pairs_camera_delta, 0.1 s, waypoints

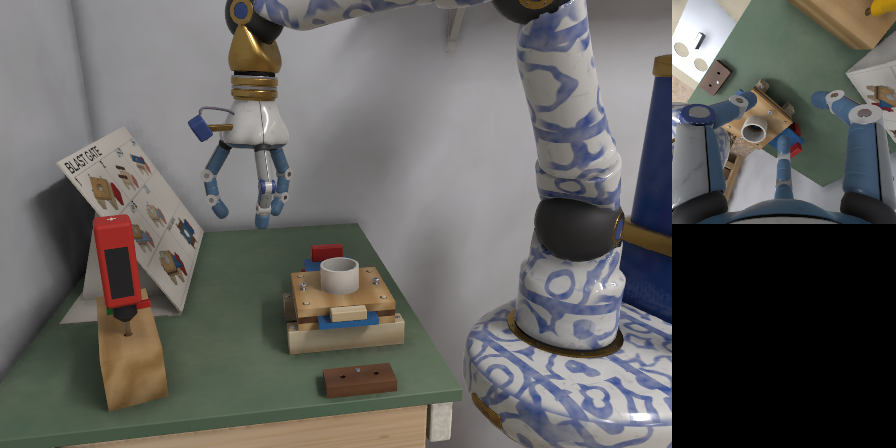R -114 -18 703, -5 96 26, -40 -26 88, 69, tips 0 -43 146, 37 21 146, -36 21 146. Base. Camera 1248, -1 -95 -31

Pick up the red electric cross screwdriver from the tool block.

position x=-27 y=-20 z=-22 rotation rx=-0.2 ry=+0.9 rz=+1.0 grip=-1 thumb thumb_x=+0 thumb_y=+0 thumb_z=+0 index index_x=+0 index_y=+0 index_z=+0 middle middle_x=+0 middle_y=+0 middle_z=+0 | base forward=+0 left=+0 turn_left=+0.0
